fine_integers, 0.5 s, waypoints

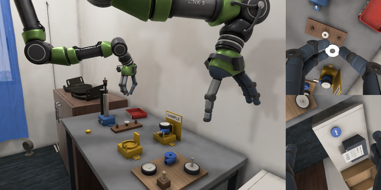R 705 -327 240, 24 -3 -97, 97 1 24, 126, tips 0 -75 146, 12 74 147, -12 74 147. L 545 199 188, -4 -2 -100, 85 52 -4, 15, tips 0 17 145, 12 -15 147, -12 -15 147. Base. Camera 354 -679 366, 29 93 -21, 96 -29 1
70519,-32699,23977,20711,20881,2168,12610,0,-7486,14559,1152,7364,14674,-1152,7364,14674,54478,19932,18757,-15167,-27184,543,1489,0,1697,14515,1151,-1482,14670,-1151,-1522,14700,0,0,0

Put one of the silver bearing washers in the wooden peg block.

70531,-32699,23965,20710,20881,2170,12610,0,-7483,14560,1152,7360,14675,-1151,7360,14675,57587,18061,7061,-16343,-26556,484,46,0,999,14303,1152,-901,14482,-1152,-871,14501,1,-3,-2
